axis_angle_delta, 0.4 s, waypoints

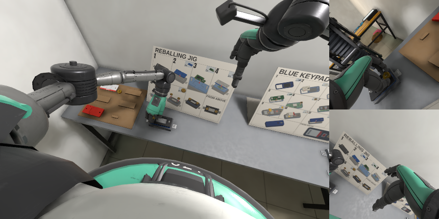R 419 -101 391, 0 0 -100, 100 0 0, 96, tips 15 -12 123, 21 106 124, 4 106 125, -13 107 122, -28 104 102. L 383 157 57, 0 1 -100, 98 -21 0, 18, tips 17 -31 124, 25 -65 125, 5 -64 126, -10 -43 56, -22 -41 51. Base. Camera 68 16 664, 51 13 -85, 25 -97 0

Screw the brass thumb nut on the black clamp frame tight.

right position: 0.0 0.1 0.0
left position: 0.0 0.2 0.0; rotation: 0.98 -0.21 -0.04 0.1; gripper: 3.3; thumb: -0.2 0.9 0.0; index: -0.1 -0.7 0.0; middle: 0.1 -0.9 0.0; ring: 0.0 0.1 0.2; little: 0.1 0.2 0.3
